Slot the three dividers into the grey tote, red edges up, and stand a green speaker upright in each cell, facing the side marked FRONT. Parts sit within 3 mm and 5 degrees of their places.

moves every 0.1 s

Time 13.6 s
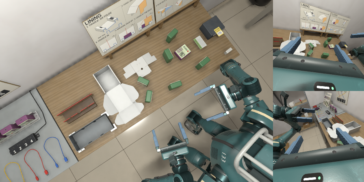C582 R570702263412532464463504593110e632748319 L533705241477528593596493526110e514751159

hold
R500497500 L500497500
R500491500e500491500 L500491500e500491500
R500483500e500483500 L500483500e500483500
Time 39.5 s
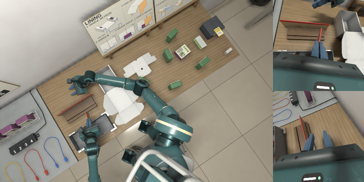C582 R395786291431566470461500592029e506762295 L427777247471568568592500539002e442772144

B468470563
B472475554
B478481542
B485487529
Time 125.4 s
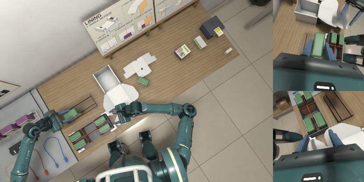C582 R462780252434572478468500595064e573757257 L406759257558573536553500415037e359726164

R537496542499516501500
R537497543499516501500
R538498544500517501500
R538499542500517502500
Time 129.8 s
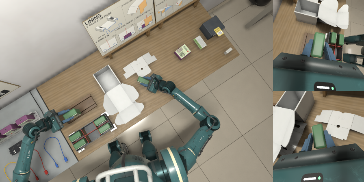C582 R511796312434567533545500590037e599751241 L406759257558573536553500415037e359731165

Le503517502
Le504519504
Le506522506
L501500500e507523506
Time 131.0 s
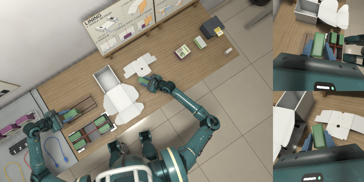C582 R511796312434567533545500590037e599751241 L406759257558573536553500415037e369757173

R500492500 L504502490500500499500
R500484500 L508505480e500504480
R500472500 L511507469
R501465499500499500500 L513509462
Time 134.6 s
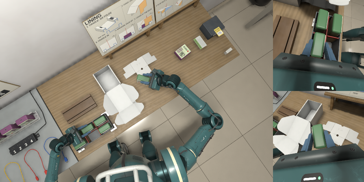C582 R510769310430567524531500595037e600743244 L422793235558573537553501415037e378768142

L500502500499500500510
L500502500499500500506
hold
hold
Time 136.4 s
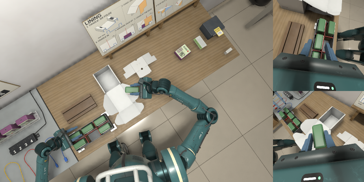C582 R490754288426568501502500600037e593741252 L411772232557573536553500415043e372760142

R462499457500489500500 L473475491e495490495
R463500458500489500500 L482483494e496493497
R464499458500489501500 L491492497e498496499
R464499458500489501500
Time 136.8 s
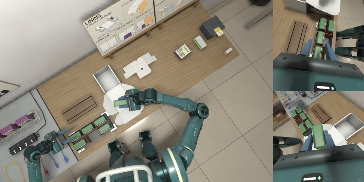C582 R474754270427567489485499599037e583744258 L405766229558573536553500415043e371757141

R464499458500489500500
R464500458500488500500
R463503458500488500500
R464506459500489500500
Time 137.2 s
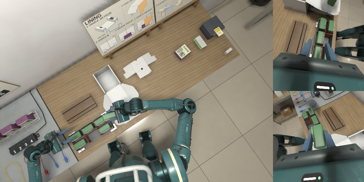C582 R458755252430568477468499595037e567747264 L405766229558573536553500415043e371757141

R465510460499489500500
R466513460499489500500
R466517460500489500500
R468518463500489500500
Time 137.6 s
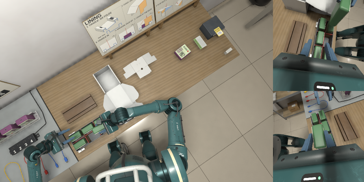C582 R444760237434568467455500589037e549751266 L405766229558573536553500415043e371757141

R476514472500492501500
R484509481500495501500
R492505490500497500500
hold
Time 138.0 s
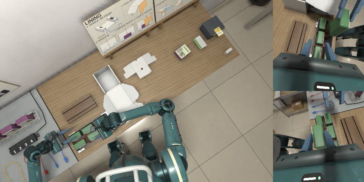C582 R437765228438568461447500585037e540754264 L405766229558573536553500415043e371757141

hold
hold
hold
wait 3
R489502495 L500501500
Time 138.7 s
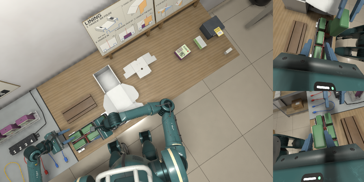C582 R436765228438568461447500585037e540754264 L405766229558573536553500415043e371757141

R478506490499500500500
R475514488
R480522490499501501500
R489529495
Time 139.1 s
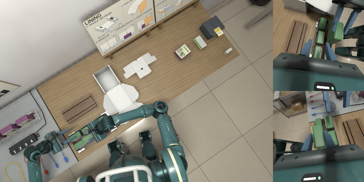C582 R427773223437567460447501585037e532756262 L405766229558573536553500415043e371757141

R497534498
R500537500
R501537500
R500531500
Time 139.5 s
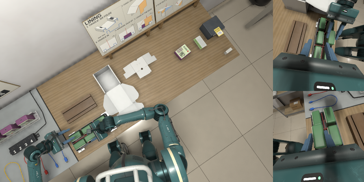C582 R427788223437567460447501585037e534763258 L405766229558573536553500415043e371757141

R500524500
R500514500
hold
hold
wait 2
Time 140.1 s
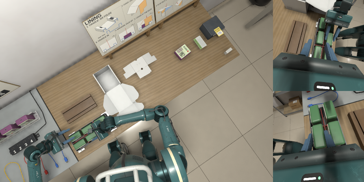C582 R427794223437567460447501585037e535766256 L405766229558573536553500415043e371757141

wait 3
R501501500
R501503500
R501504499
R500503500500500499510
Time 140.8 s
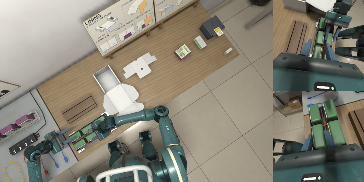C582 R427794223437567460447501585037e535767255 L405766229558573536553500415043e371757141

R500501500500500499506
hold
hold
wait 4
R501501500
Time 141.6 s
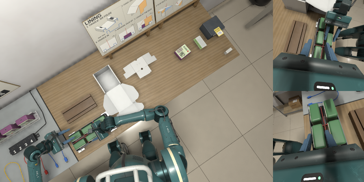C582 R427795223438568460447501585043e535766256 L405766229558573536553500415043e371757141

hold
hold
hold
R500493500
R500485500
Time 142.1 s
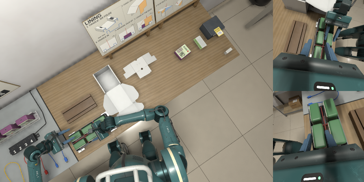C582 R427794223438568460447501585043e535766256 L405766229558573536553500415043e371757141

R500476500
R502472501500500500517
R512472508
R523476516500501500500
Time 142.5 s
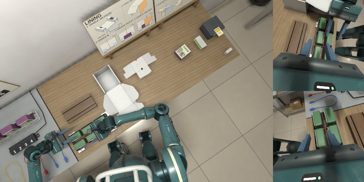C582 R428785223438568460447501585053e535762259 L405766229558573536553500415043e371757141

R531480521
R534483522500501500500
R536483524500501500500
R536483523
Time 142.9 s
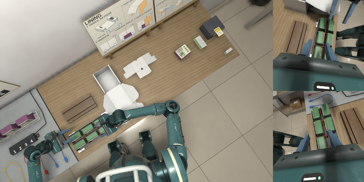C582 R441776232437568462449501586060e550757262 L405766229558573536553500415043e371757141

R534484522500501500500
R531485521
R524489516
R516493511
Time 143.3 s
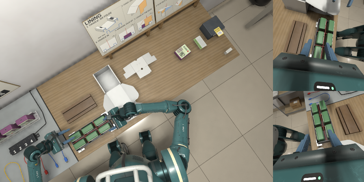C582 R457769242436567463450501587060e563753262 L405766229558573536553500415043e371757141

R507497506
R502499502
hold
hold
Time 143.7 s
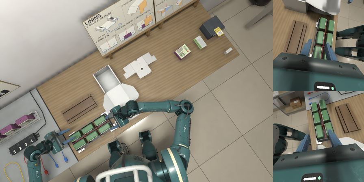C582 R458768244436567463450501587060e565752262 L405766229558573536553500415043e371757141

hold
hold
hold
hold
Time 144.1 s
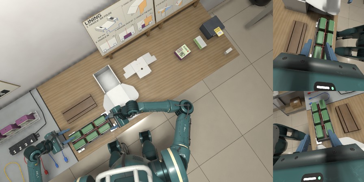C582 R458768244436567463450501587060e565752262 L405766229558573536553500415043e371757141

hold
hold
hold
hold
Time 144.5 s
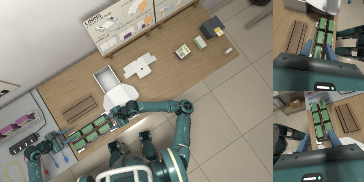C582 R458768244436567463450501587060e565752262 L405766229558573536553500415043e371757141

done
